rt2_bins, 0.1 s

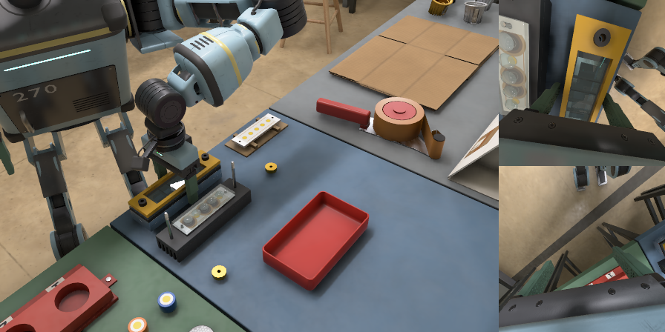R 394 -177 157, 0 0 -100, 0 100 0, 110. L 444 163 26, -1 0 -100, -90 -43 1, 78. Base. Camera 1181 37 715, -70 27 -66, 40 91 -5

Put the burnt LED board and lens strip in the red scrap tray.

0 128 128 128 128 128 128 0 128 128 136 128 128 128 75 128 128 128
